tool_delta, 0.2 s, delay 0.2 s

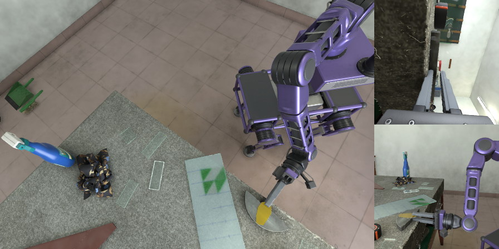R 204 766 21, -66 0 -75, 0 -100 0, 16. Camera 787, -9 91 39, 100 10 0

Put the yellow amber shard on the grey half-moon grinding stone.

R500505470502500500514
